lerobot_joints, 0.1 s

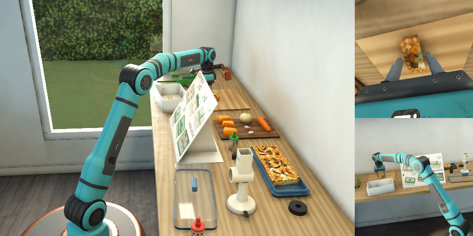R joints -81 29 65 -4 81 44, 214 890 58, 8 6 -99, -62 79 0, 59. Base. Camera 941 -797 761, -44 79 -43, 87 49 1
{"j1.pos": -81.3, "j2.pos": 29.4, "j3.pos": 65.4, "j4.pos": -4.4, "j5.pos": 80.6, "j6.pos": 43.9, "grip.pos": 54, "forward.pos": 0.0, "left.pos": 0.0, "turn_left.pos": 0.0}

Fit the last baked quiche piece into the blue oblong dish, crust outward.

{"j1.pos": -81.3, "j2.pos": 29.2, "j3.pos": 66.6, "j4.pos": -4.5, "j5.pos": 79.3, "j6.pos": 44.4, "grip.pos": 54, "forward.pos": 0.1, "left.pos": 0.0, "turn_left.pos": 0.0}
